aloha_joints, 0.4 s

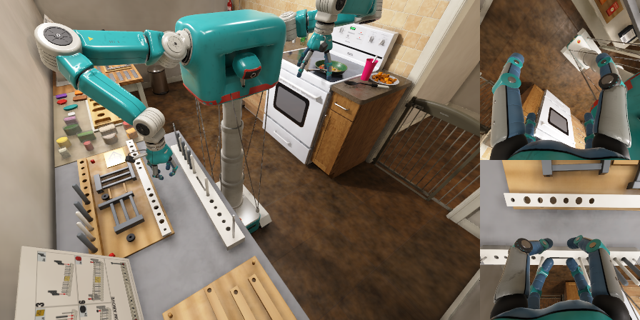R joints 37 103 -70 129 -100 56 88, 263 -455 178, -1 0 -100, -69 73 1, 34, tips 0 -24 123, 24 0 123, 0 23 123, -24 0 123. L joints 97 57 -62 121 -66 97 -2, 330 151 445, 0 0 -100, 0 -100 0, 126, tips 0 73 123, 73 0 123, 0 -73 123, -73 0 123. Torso joints 659. Base. Camera 858 -546 764, -59 42 -69, 56 83 3
[1.693, 0.994, -1.087, 2.118, -1.158, 1.688, -0.033, 1.00, 0.000, 0.073, 0.123, 0.073, 0.000, 0.123, 0.000, -0.073, 0.123, -0.073, 0.000, 0.123, 0.652, 1.800, -1.228, 2.259, -1.753, 0.977, 1.528, 0.27, 0.000, -0.024, 0.123, 0.024, 0.000, 0.123, 0.000, 0.023, 0.123, -0.024, 0.000, 0.123, 0.659, 0.000, 0.000, 0.000]

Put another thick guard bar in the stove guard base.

[1.693, 0.994, -1.087, 2.118, -1.159, 1.688, -0.033, 1.00, 0.000, 0.073, 0.123, 0.073, 0.000, 0.123, 0.000, -0.073, 0.123, -0.073, 0.000, 0.123, 0.504, 2.043, -1.342, 2.118, -1.517, 0.692, 1.051, 0.27, 0.000, -0.024, 0.123, 0.024, 0.000, 0.123, 0.000, 0.024, 0.123, -0.023, 0.000, 0.123, 0.659, 0.000, 0.000, 0.000]
